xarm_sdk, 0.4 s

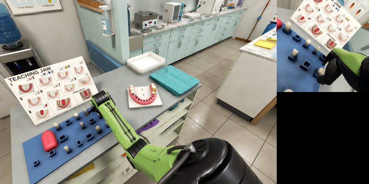R 633 -204 56, 0 -8 -100, 100 -3 0, 25, tips 15 20 124, 15 75 126, 6 44 74, -10 40 66. Base. Head -42 42. Camera 112 -56 662, 55 -50 -67, -67 -74 0
arm.set_servo_cartesian([633.0, -203.5, 56.3, 179.8, 4.3, 88.3])
arm.set_gripper_position(218)
arm.move_thumb(15.1, 19.6, 124.0)
arm.move_index(15.3, 74.7, 125.6)
arm.move_middle(5.9, 43.8, 73.9)
arm.move_ring(-10.1, 40.0, 66.0)
base.move(0.0, 0.0, 0.0)
head.move(-41.9, 42.0)

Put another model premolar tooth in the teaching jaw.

arm.set_servo_cartesian([633.2, -203.9, 50.5, 179.7, 4.4, 88.2])
arm.set_gripper_position(213)
arm.move_thumb(15.2, 19.7, 124.0)
arm.move_index(15.2, 74.3, 125.6)
arm.move_middle(5.8, 43.7, 73.7)
arm.move_ring(-10.1, 40.0, 66.1)
